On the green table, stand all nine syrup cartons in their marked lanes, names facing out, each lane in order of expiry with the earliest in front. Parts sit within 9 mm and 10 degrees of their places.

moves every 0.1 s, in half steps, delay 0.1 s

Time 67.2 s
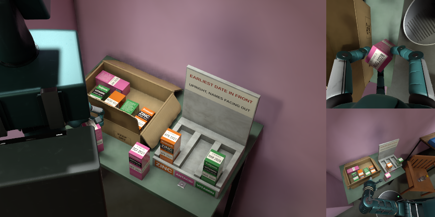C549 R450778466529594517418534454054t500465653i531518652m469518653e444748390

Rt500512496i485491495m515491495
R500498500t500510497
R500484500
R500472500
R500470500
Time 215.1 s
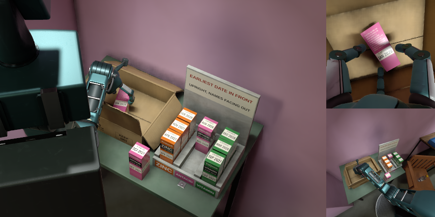C549 R468786507522597509533501406080t500452653i542524652m458524652e449742421

R509462511492466506500
R513472513490454507500
R515480513488446507500
R517486513487440509500
R519488513487438511500
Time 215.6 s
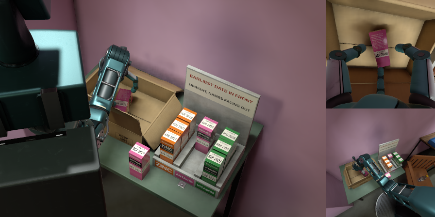C549 R471780510512599507570496429079t500452653i542524652m458524652e457736432

R519490511487438511500
R517492509489442509500
R516498507491450510500
R512506505494458508500
R508520502496470506500
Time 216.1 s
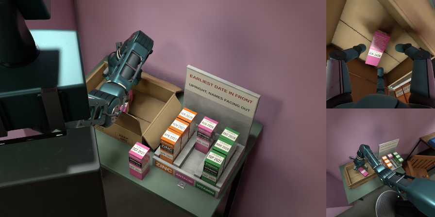C549 R475779512501600501596499472079t500452653i542524652m458524652e466724446

R506532500498480504500
R502534500498490500500
R500528500
R500516500
hold
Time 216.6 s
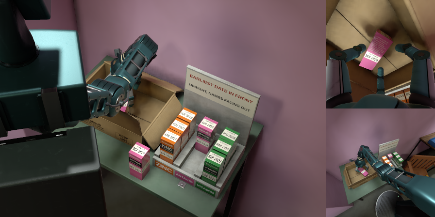C549 R476786512500600500598500481079t500452653i542524652m458524652e468721449

hold
hold
R498510502500502500500
R498520504
R500522502500502500500
R500520500
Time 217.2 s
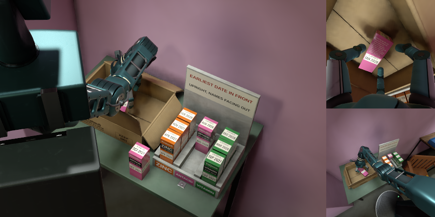C549 R476789513500600500598500480079t500452653i542524652m458524652e468720449

R500518500
R500514500
R500508500
hold
hold
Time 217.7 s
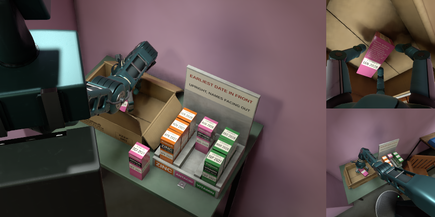C549 R476792513500600500598500480079t500452653i542524652m458524652e468719450

R500500500t500503500i498499500m502499500
Rt500509500i493496500m507496500
Rt500512500i490494500m510494500
Rt500512500i490494500m510494500
Rt500501499i498499499m502499499
Rt500505498i494497498m505497498
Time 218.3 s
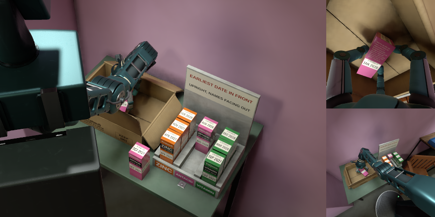C549 R476792513500600500598500480064t500459653i535520652m465520652e468719450

Rt500510496i489494496m510494496
Rt500512497i489493497
R500496500t500515496i488493497m511493497
R500482500i491494498m509494498
R500464500t500514497i492494498m508494498
R500450500i492494498m507494498
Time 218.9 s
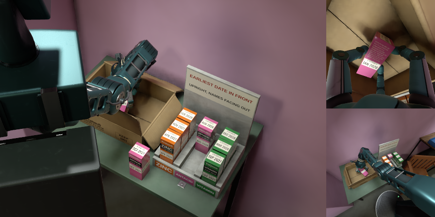C549 R476789513500600500598500480058t500459652i531518651m469518651e468720449

R500446498i493494498m507494498
R500454500i490494497m510494497
R500466500
R500482500
hold
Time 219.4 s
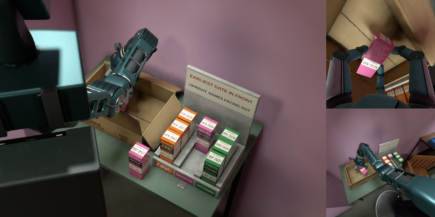C549 R476779513500600500598500480057t500459653i530517651m470517651e468721448

hold
R496498506504488500500
R491496511508476500500
R485496517512462501500
R483496521514450501500
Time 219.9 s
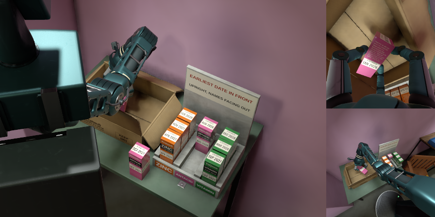C549 R474778515500600506600501496057t500458653i530517651m470517651e467720450

R481494523516440501500
R478492525518436501500
R476492525520434501500
R476492525520434501500
R477490523522434501500i492494498m508495498
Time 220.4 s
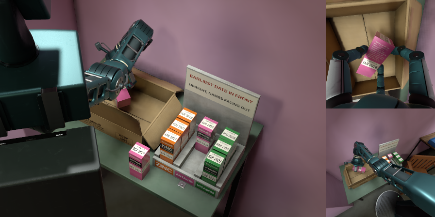C549 R468777522491598520585497552057t500458653i530517651m470517651e467711458

R477488521522434501500
R479488517522434501500i492494498m508494498
R479486515522434503500i492494497m508494497
R475486511524436505500i492494497m507494497
R471484508524436505500i492494497m507494497
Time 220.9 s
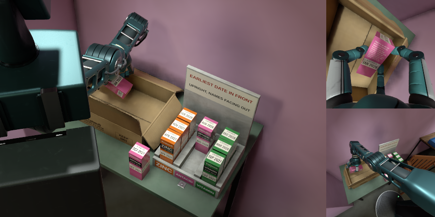C549 R462773527473591530540483590056t500458653i530517651m471517651e466701464

R462486504522436503500i492494498m507494498
R452480505522434503500i493494498m507494498
R443474509518434499500i493493498m506494498
R441464514518434493500i493493497m507494497
R437460514515434489500i493493497m506494497
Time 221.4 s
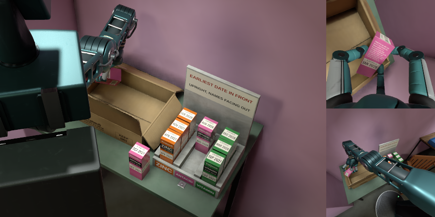C549 R448767529455586524482465592056t500458653i530517651m471517651e459697468

R437464508511434487500i493493497m506494497
R426466502509434487500i493493497m506494498
R415478487505436490500i493493497m506494498
R405492472500436492500i493493497m506494498
R404504460496436494500i493493497m506494498
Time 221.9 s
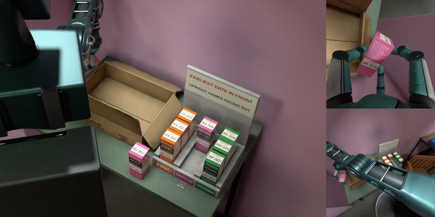C549 R428761527456590502430464562056t500458653i529517651m471517651e442693471

R405512448492436496500i494493497m506493498
R407514442490436495500i494492497m506493498
R414516435488436495500i494492498m506493498
R420516429486434495500i494492498m506493498
R432518424484436495500i494492498m505493498
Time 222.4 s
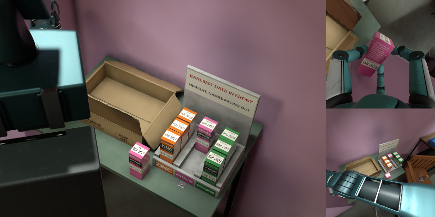C549 R404765509469590469405472513056t500458653i530517651m471517651e422696467

R447520421480438493500i494492498m505493498
R471526418477440491500i494492498m505493498
R497526420473442490500i494492498m505493498
R523526423469444486500i494492497m505493498
R536524426467444482500i494492497m505493498
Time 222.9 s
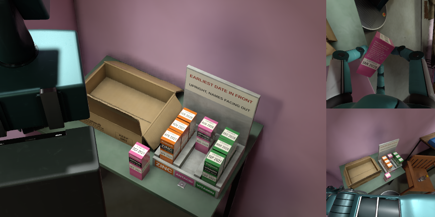C549 R399771487503580440409478465056t500458653i530517651m471517651e410704458

R544520431467446476500i494492497m505493498
R546512439470446470500i494492498m505493498
R549506447470448464500i495492498m505493498
R557506451472450460500i495492498m505493498
R573508456476452459500i495492498m505493498
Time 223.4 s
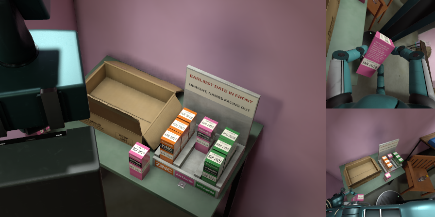C549 R414774471555552435430486430056t500458653i530517651m471517651e405715447

R587512459481454457500i495491498m504493498
R598510462487456457500i495491498m504493498
R602510464488458459500i495491498m504493498
R600510468490462463500i495491498m504493498
R592510473494466468500i495491498m504493498
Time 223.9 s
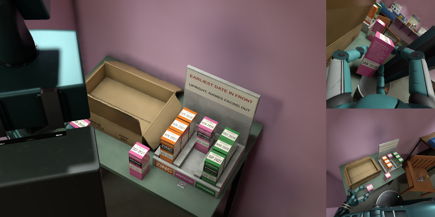C549 R441776462590517460459497409056t500458653i530517651m471517651e419738422

R577514483496472474500i495491498m504493499
R561516490497478480500i495491498m504493499
R540520494497486488500i495491498m504493499
R524526497498492494500i495491498m504493498
R510526501i495491498m504493498
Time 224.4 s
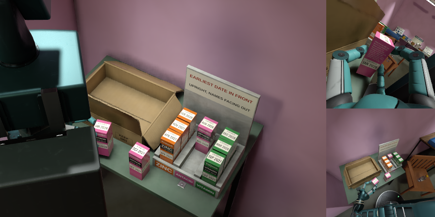C549 R456780460597501476476499403056t500458653i530517651m471517651e428744412

R502524500i495491498m504493498
R500520500500500500500i495491498m504493498
R500516498i495491498m504493498
Ri496491497m504493498
Ri496491497m503493498
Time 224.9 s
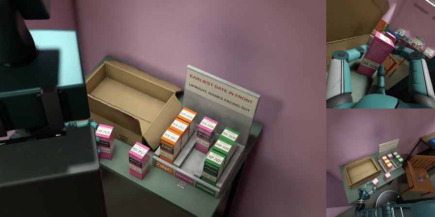C549 R456785460597501476476500403056t500458653i530517651m471517651e426742415

Ri496491497m503493498
Ri496491498m503493498
Rt500511497i496494499m502495499
Rt500504499i499498500m501498500
Rt500499500i501500500m499500500
Rt500499500m499501500
Rt500499500i502501500m498501500
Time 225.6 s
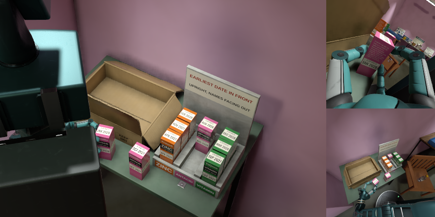C549 R456785459597501476476500403059t500456653i531518651m470517651e426742415

Rt500499500i502501500m497502500
Rt500497500i504502500m496502500
Rt500497500i504502500m496502500
Rt500498500m498501500
Rt500501500i503502501m496502501
R498500502t500502500i503502501
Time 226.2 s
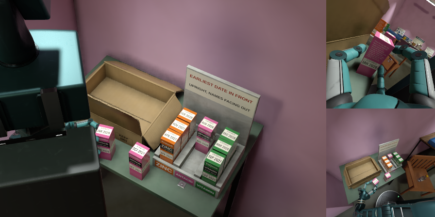C549 R456785459597501476476500403068t500452653i535520651m466520651e426742415

R484494505i503502501m496502501
R469486508
R459480510
R457478509504502502500
R463476508511508509500
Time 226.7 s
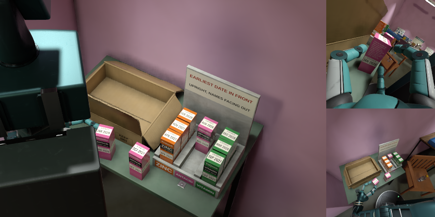C549 R449782461597501476476500403072t500454653i538522652m462522652e422740418

R472474506521512517500
R484472501531516526500
R496470496536520532500t500503499i498499500m502499500
R504468492542524539500t500506499i496498500m504498500
R511468491544524539500t500505500
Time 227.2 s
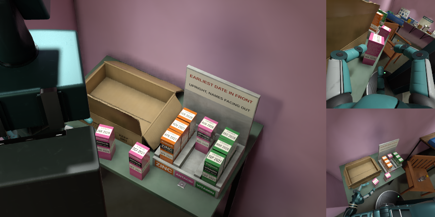C549 R444776461590530467461517409071t500456652i538522652m462522652e426743414

R515470489546524539500t500501500i498499500m501499500
R519472487546524541500t500504500i493496499m506496499
R523474489544524541500t500501500i498499500m502499500
R529476492544524541500t500506499i493496499m507496499
R532478498544524541500t500500501i502501500m498501500
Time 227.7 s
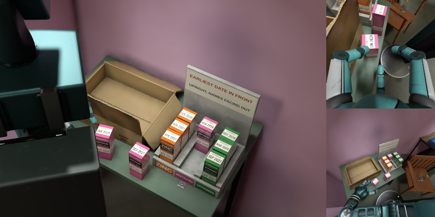C549 R448769459561574472433530432059t500461652i532518652m468519652e435746406

R536478500544526541500t500499500
R538478500542526541500i504502501m497502501
R538478500542524541500t500499500
R534482502540522536500
R532490504536520532500
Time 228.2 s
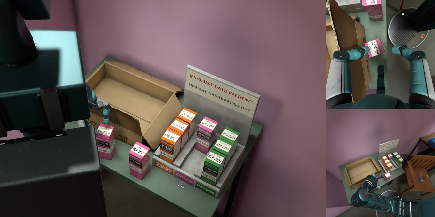C549 R457764459523597497410520461062t500461652i534520653m466520652e442747399

R528502508529516526500
R521510509521512519500
R514518507513506511500
R508524504506502504500
hold
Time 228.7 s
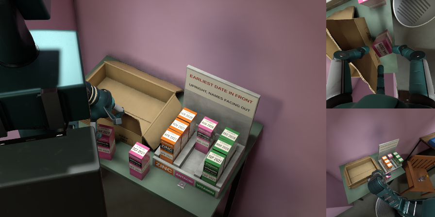C549 R462767461505599516404509475062t500461652i534520653m466520653e443748392

R500506500
hold
hold
R500512500502500500500
R500524500
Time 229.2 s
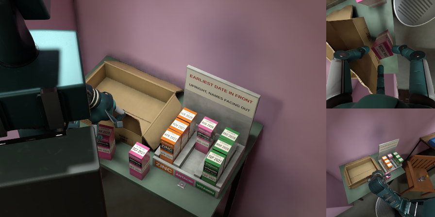C549 R462768462505599516404509475062t500461652i534520653m466520653e443748391

R502528500
R502528500
R500526500
R500520500
R500510500
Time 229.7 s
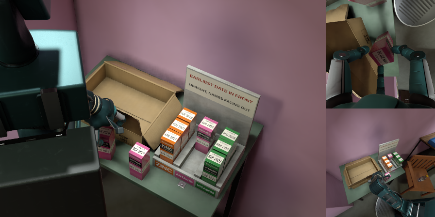C549 R462776462504598517404509475062t500461652i534520653m466520653e443747387

hold
hold
Rt500505500i495497500m504497500
hold
Rt500505500i495497500m504497500
Rt500502500i495497500m501500500
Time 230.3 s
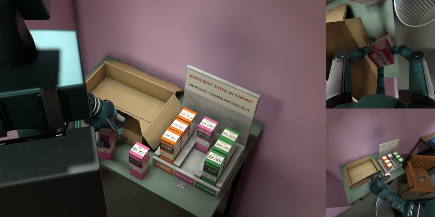C549 R462776462504598517404509475055t500464653i530518653m468518653e443747387

Rt500503499i496498499m505497499
Rt500507498i491495497m510494497
Rt500512496i487492494m516491494
hold
R500492500
R500478500
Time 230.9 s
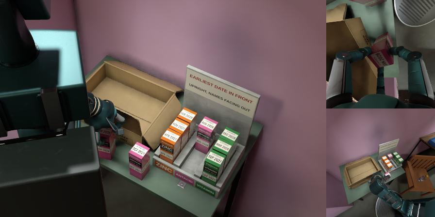C549 R462776462504598517404509475050t500466652i527516652m470517652e443747387

R500470500i489494496
R500470500
R500478500
R500490500
hold
